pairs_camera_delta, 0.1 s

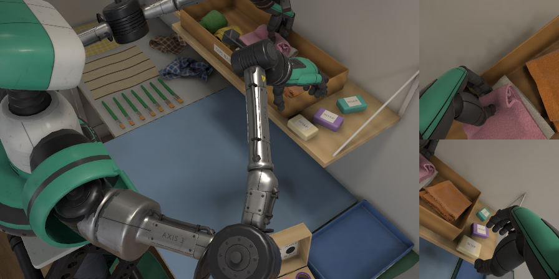R 185 -94 874, 17 57 81, 81 -54 21, 61, tips 15 9 124, 21 85 125, 4 85 125, -13 86 121, -28 88 109. L 189 -281 1137, -6 68 73, -83 37 -42, 8, tips 12 -38 123, 21 -60 125, 5 -62 125, -12 -57 122, -27 -58 109. Base. Camera 1092, 1 -67 -75

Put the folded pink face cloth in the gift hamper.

R: position x=+0 y=+0 z=+0 grip=+1 thumb thumb_x=+0 thumb_y=+1 thumb_z=+0 index index_x=-1 index_y=+0 index_z=+0 middle middle_x=+1 middle_y=+0 middle_z=+0 ring ring_x=+0 ring_y=-1 ring_z=+0 | L: position x=+1 y=+0 z=+0 grip=+9 thumb thumb_x=+4 thumb_y=+8 thumb_z=+1 index index_x=+0 index_y=-5 index_z=+0 middle middle_x=-1 middle_y=-4 middle_z=+1 ring ring_x=+0 ring_y=-8 ring_z=-1 little little_x=+0 little_y=-9 little_z=+0 | base forward=+0 left=+0 turn_left=+0.0
